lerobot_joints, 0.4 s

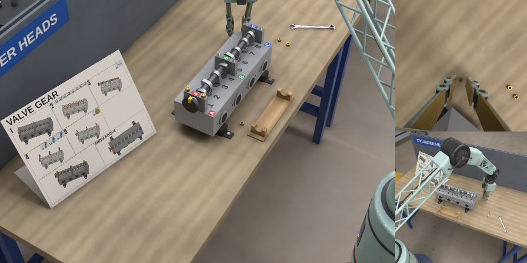R joints 31 53 76 0 50 25, 839 -480 45, 0 0 -100, -82 -57 0, 30. Torso joints 120. Camera 59 1106 1438, 35 -58 -74, -86 -51 0
{"j1.pos": 30.7, "j2.pos": 53.5, "j3.pos": 76.2, "j4.pos": 0.0, "j5.pos": 50.2, "j6.pos": 24.7, "grip.pos": 17, "t1.pos": 120.1}

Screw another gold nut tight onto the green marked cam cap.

{"j1.pos": 30.6, "j2.pos": 54.5, "j3.pos": 76.5, "j4.pos": -0.1, "j5.pos": 49.0, "j6.pos": 24.4, "grip.pos": 0, "t1.pos": 120.0}
